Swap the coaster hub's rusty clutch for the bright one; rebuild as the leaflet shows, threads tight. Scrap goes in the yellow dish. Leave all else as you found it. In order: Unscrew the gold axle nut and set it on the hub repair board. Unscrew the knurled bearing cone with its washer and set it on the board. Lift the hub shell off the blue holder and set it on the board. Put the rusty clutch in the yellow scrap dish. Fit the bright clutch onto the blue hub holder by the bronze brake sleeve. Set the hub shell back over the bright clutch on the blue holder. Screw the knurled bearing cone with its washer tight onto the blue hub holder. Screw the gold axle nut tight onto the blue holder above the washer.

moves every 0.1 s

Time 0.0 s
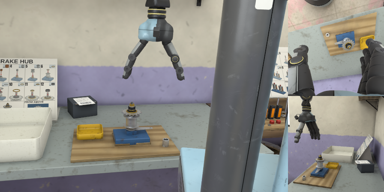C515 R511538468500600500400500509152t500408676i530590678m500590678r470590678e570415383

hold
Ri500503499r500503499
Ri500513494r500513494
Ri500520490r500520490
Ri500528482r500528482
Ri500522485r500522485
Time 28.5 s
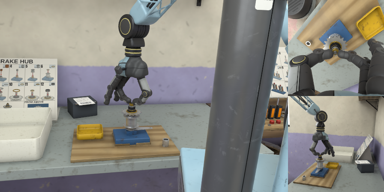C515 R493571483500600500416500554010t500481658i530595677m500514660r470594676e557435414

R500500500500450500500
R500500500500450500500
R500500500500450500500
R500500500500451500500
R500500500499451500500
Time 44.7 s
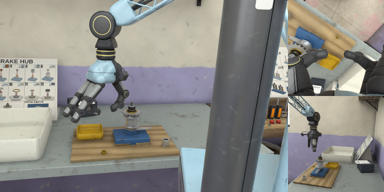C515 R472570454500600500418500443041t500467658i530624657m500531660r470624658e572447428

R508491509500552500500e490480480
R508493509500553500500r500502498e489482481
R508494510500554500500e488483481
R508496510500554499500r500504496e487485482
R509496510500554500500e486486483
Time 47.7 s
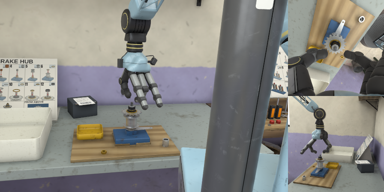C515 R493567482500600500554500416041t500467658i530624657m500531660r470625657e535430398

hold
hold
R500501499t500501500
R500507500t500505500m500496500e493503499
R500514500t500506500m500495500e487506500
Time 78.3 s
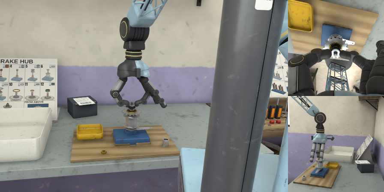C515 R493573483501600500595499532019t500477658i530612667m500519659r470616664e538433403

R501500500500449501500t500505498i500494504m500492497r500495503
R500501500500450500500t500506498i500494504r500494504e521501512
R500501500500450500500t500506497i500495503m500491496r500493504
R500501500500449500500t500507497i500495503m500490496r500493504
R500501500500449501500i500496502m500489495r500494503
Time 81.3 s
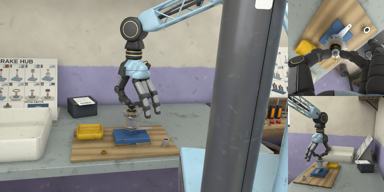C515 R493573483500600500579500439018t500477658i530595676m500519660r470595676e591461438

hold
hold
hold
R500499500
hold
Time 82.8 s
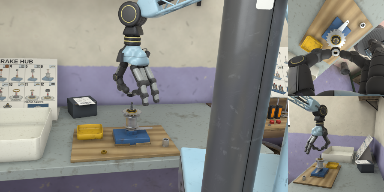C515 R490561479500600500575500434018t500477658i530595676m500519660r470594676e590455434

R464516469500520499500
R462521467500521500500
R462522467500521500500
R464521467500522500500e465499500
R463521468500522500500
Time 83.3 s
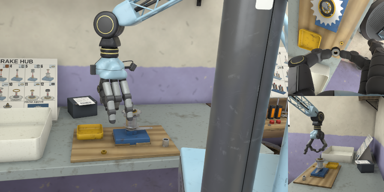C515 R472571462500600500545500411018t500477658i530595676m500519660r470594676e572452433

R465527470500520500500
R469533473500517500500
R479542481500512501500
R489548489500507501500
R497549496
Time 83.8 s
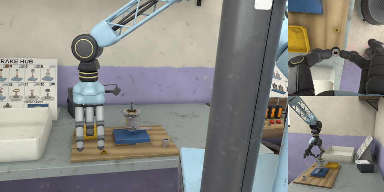C515 R459590450501600500520500402018t500477658i530595676m500519660r470594676e555457435

R499545499e488524514
R500533500e493519511
R501521500e496512507
R501509500
hold
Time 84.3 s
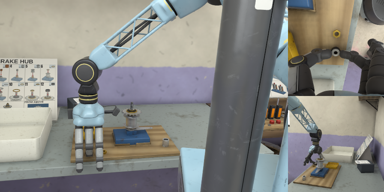C515 R459605450500600500520500402018t500477658i530595676m500519660r470594676e550466439

hold
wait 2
Rt500505498m500493497
R500500500500501500500t500501500m500499500
Rt500499500m500501500
R500498500
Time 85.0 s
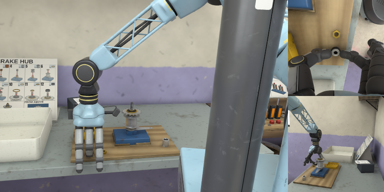C515 R459605450500600500519500402019t500477658i530595676m500519660r470594676e550466439

R500490500t500498500m500502500
R500479500500501500500t500497500i500507497m500503500r500507497
R500469499500506500500t500494500i500517491m500506500r500518490
R500463500500512500500t500492500i500519489m500509500r500520489
R500457500500526500500t500490500i500516490m500511500r500519488
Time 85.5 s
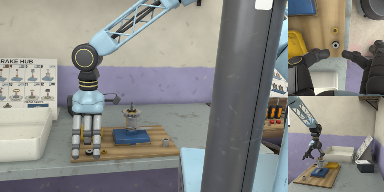C515 R459594450500600500511500401029t500472658i530608670m500525660r470609669e553459435

R501451500500539500500t500489504i500512491m500512504r500514490
R501447500500547499500t500488509i500510491m500512509r500510492e501462468
R503447502500548499500t500489513i500506495m500512513
R512454511500546500500t500487515m500512514
R523463521500542500500t500488510m500511509
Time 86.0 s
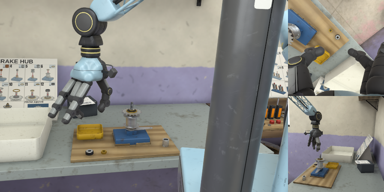C515 R461569452500600501439500421065t500456670i530621661m500544673r470623658e555440419

R534476530499535500500t500488506i500504496m500510505r500501499
R538487534499528500500t500488502m500510502
R540494536499522500500t500491500m500509501
R540497536500518499500i500504496m500506500
R540498536500517499500t500498499i500503497
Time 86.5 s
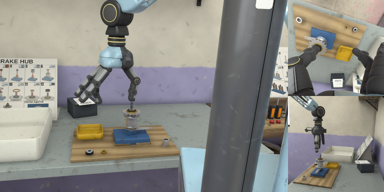C515 R481561471500600500407500463096t500439676i530621661m500558678r470624657e564435415

R539499534500516499500
R532499528500513500500
R524500521501510500500i500503497
R512500511
R504499504i500503497
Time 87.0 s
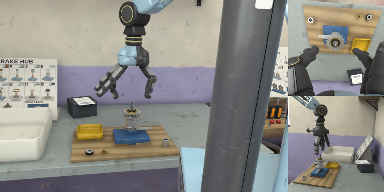C515 R493561482499600500402500480097t500439676i530619662m500559678r470624657e569435416

Ri500503497
R500500500i500503497
R500501500500500500500i500503497
R500506500500501501500
R500512500499501502500
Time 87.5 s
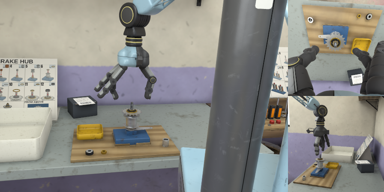C515 R493563483499600500402499481097t500439676i530616665m500559678r470624657e569435416

R501521500499501503500
R501527500499501504500i500506495e507512514
R500532500e504514515
R500534500e499515515
R500535500i500505496
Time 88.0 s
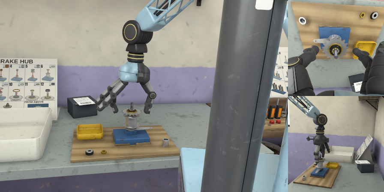C515 R493578483495600498402495482097t500439676i530618663m500559678r470624657e570441423

R499532500i500505496
R499526500i500505496
R499519499i500504496
R500510499i500503497
hold
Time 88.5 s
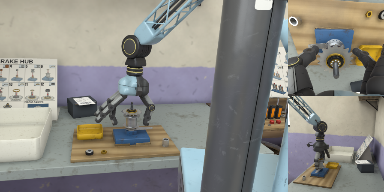C515 R492588483495600499402495482097t500439676i530624658m500559678r470624657e568447428

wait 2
R500500500t500503500m500497500
R500501500t500505500m500495500
hold
Rm500495500
Rm500495500
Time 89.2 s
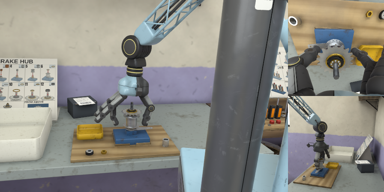C515 R492588483495600499402495482087t500443676i530624657m500554678r470624657e567447428

R500500500500499500500m500495500
Rt500502500m500495500
Rt500504500m500495500
Rt500505500m500495498
R500500500500499500500t500505500m500495496
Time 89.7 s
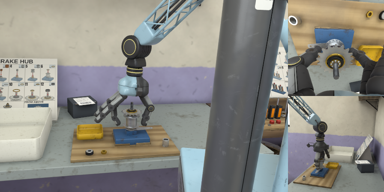C515 R492588483495600499402495481076t500447676i530624657m500546677r470624657e567447428

Rt500505500m500495494
Rt500505498m500495492
R500500499500499501500t500505497m500496493
Rt500505495m500496493
R501500500500499500500t500505493m500496493
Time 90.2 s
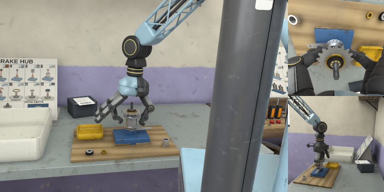C515 R492588483494600499402494479061t500454672i530624657m500538667r470624657e568447428

Rt500504493m500496493
Rt500504492m500496494
R500499500500499500500t500504493m500496497
Rt500503494m500496499
Rt500503495m500495500
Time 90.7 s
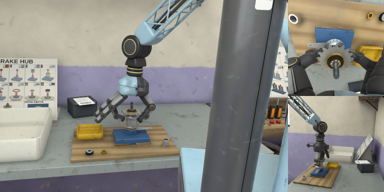C515 R492588483495600499403495478047t500462661i530624657m500532660r470624657e568447428

Rt500502496m500495500
R500500500500499500500t500503498m500495500
Rt500504499m500495500
Rm500495500
R500499500501499500500t500500501m500497499
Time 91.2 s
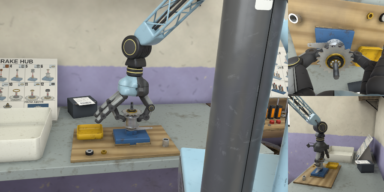C515 R492588483495600499403495477040t500464658i530624657m500527661r470624657e568447429

Rt500503499i500495504m500492496r500495504
R501500499500499500500t500507498i500493506m500487494r500493506
R501500500t500509497i500493506m500486493r500493506
R500498500t500509496i500492506m500486494r500492506
R500496500i500492506r500492506
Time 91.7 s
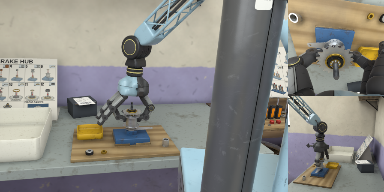C515 R492588483495600499403495475037t500465658i530616664m500526660r470616664e568447428

R499495499t500511496i500492506m500484494r500492506
R500494499i500492505r500492505
Ri500492505r500492505
R500497500i500492505r500492505
R500497500i500492505m500484493r500492505
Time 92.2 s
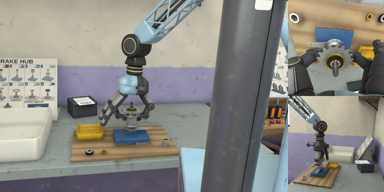C515 R492587483495600499403495475037t500465658i530604672m500526661r470604672e568447428

Ri500493504r500492504
hold
hold
Ri500498501r500497501
R500494500
R500485500
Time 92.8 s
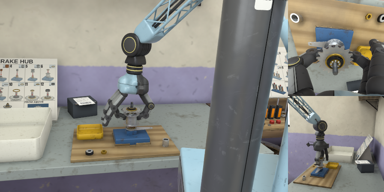C515 R492586483495600499403495475037t500465658i530598675m500526660r470595676e568446428

R500475500
R501468500
R501464500
R500459499
R500456499
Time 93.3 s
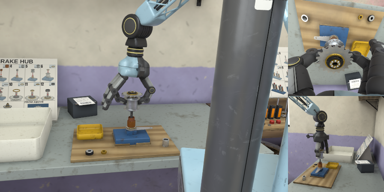C515 R492569483495600499403495475037t500465658i530598676m500526660r470595676e571439421

R500454500
R502463492
R505479475
R509495460
R511507454e508482476
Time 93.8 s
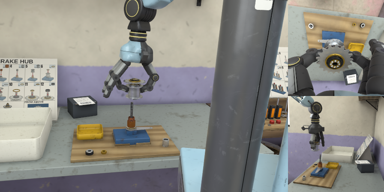C515 R495557472495600499403495475037t500465658i530598676m500526660r470595676e574430409

R510520459
R507535469
R504545482
R502550492
R501551498
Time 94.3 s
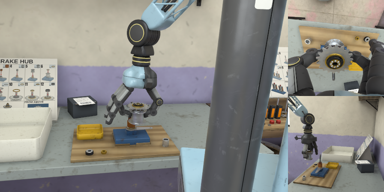C515 R498578460495600499403495475037t500465658i530598676m500526660r470595676e573431411

R500551499
R500548499
R501542499
R501533500
R500521500
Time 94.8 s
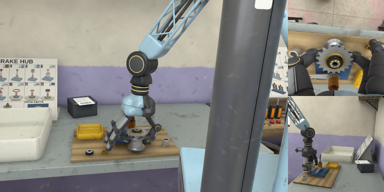C515 R498600460495600498403495475037t500465658i530597676m500526660r470595676e566442423

R500510500
R500502499
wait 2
R500501499t500505498m500492497
Rt500499500m500499500
R500501500500501500500m500501500
hold
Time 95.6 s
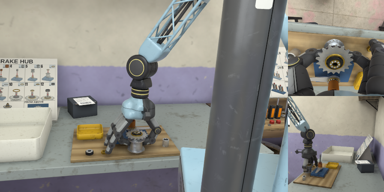C515 R498602460495600499403495476039t500464658i530597676m500527661r470595676e565443424

R501500500500501500500t500499500m500501500
hold
R502498500500501500500t500495503i500502499m500505500r500502499
R502498500t500491508i500514492m500511503r500515492
R502497500500501500500t500490512i500520487m500517509r500520489
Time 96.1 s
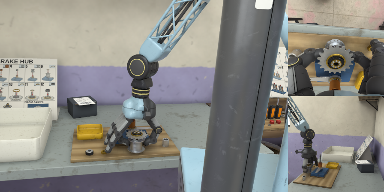C515 R498602460495600499403495477048t500460661i530600674m500532661r470598675e565443424

R502496500t500490515i500520487m500515514r500520488
R501495500t500491511i500513490m500511514r500516489
R500493500500501500500t500491507i500509493m500508509r500511491
R500485500t500490502i500506495m500507504
R500476500t500490500m500509501
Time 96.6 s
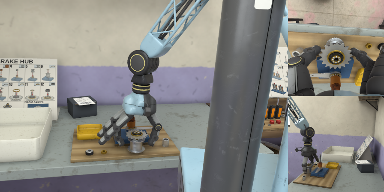C515 R498597460495600499402495478086t500443677i530624658m500552678r470623658e566441422

R501468500t500492499m500508500r500502498
R500465500t500496499
R500466500t500500499
R500471500
R500483500
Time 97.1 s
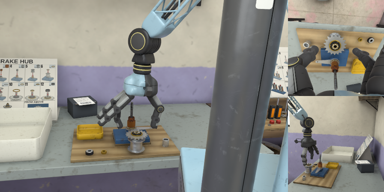C515 R499580460495600499402495478098t500438676i530625657m500559678r470624657e571433413

hold
hold
hold
R500490500500495499500t500503500m500498500
R500478500501489499500t500506500m500495500
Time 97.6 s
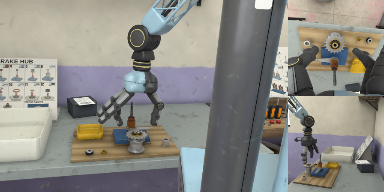C515 R498578461496600499404496474096t500439676i530625657m500558678r470624657e572432412

R500464501501483498500t500509500m500491500
R500458502501477497500t500511500m500489500
R497463511501466497500m500488495e516500499
R496476519501456498500t500507498m500488490
R495491527500452499500t500508492m500489485
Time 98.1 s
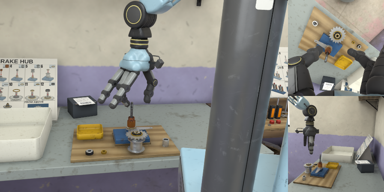C515 R497561466500600500433500426066t500451675i530625657m500541671r470624657e579430410

R494500530500452499500t500510487m500490486
R493505530500452500500t500511484m500496492
R493507531500453500500t500509490m500499500
R495507527500458500500t500500502m500501499
R495506522501465500500t500497503m500499499
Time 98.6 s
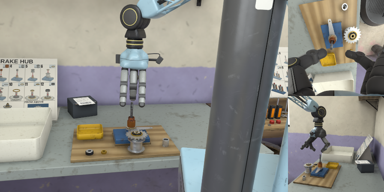C515 R494564479500600499500499400048t500464660i530625657m500535662r470624657e585445427

R497503513501478500500t500499499
R499501506t500502496m500500499
Rt500504497i500499501m500493498r500497502
Rt500500499i500500499m500499500r500501500
R500500499t500500499m500499500r500501500
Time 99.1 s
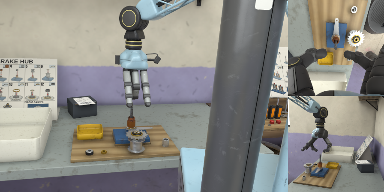C515 R493565483500600500520500402044t500464659i530623659m500531660r470624657e585449430

R500509499t500499499i500501499m500500501
R500522498t500503499m500496500
R500536499t500504499m500495500
R500543500m500495500
R501541500t500504500m500495500e498520516
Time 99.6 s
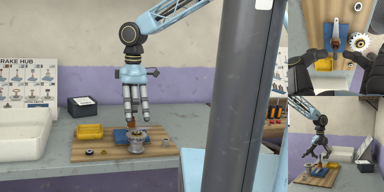C515 R493580482501600500520500402037t500467658i530623659m500527660r470623659e583454434

R501534499t500506500m500495500
R500521499500499501500m500495500
Rt500505500m500495500
Rt500504500m500495500
Rt500504500m500495500
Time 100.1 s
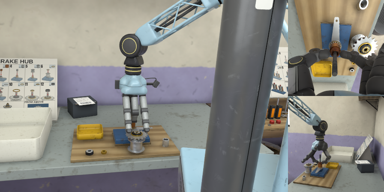C515 R493587482500600500520500402023t500473658i530623659m500520660r470623659e583459438

R500499500500499500500t500504500m500495500
Rt500500499m500499499
R501500500500499500500t500503497i500499500m500494496r500499500
Rt500506496i500496504m500488493r500496503
R500500500500499500500t500508496i500492506m500486493r500492506
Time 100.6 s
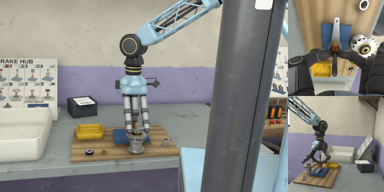C515 R493587482500600500522500402019t500474657i530619662m500517659r470617664e583459438

Ri500492506m500488494r500493505
R500494500t500510496i500492506m500487494r500495503
R500487500i500492505r500499501
R500481500i500492505r500501499
R500479499
